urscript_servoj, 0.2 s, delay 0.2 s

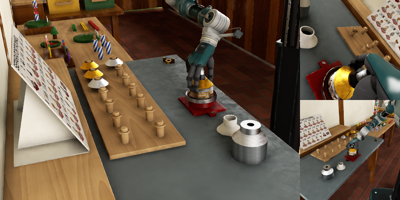R joints 25 46 -65 120 7 -71 72, 430 -97 81, 1 4 -100, 100 0 1, 76, tips 15 2 124, 24 93 125, 6 93 125, -10 40 64, -22 39 57. Torso joints 825. Base. Camera 1467 656 615, -65 -63 -42, -68 73 -4
servoj([0.4411, 0.8095, -1.1348, 2.0956, 0.1163, -1.2466, 1.2609])
rq_move(53)
set_thumb([0.015, 0.002, 0.124])
set_index([0.024, 0.093, 0.125])
set_middle([0.006, 0.093, 0.125])
set_ring([-0.010, 0.040, 0.064])
set_little([-0.022, 0.039, 0.057])
set_torso([0.825])
set_base([0.000, 0.000, 0.0000])

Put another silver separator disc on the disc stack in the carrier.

rq_move(0)
set_thumb([0.015, -0.012, 0.123])
set_index([0.023, 0.104, 0.125])
set_middle([0.006, 0.106, 0.125])
set_ring([-0.010, 0.040, 0.065])
set_little([-0.022, 0.039, 0.059])
set_base([0.000, 0.000, -0.0001])
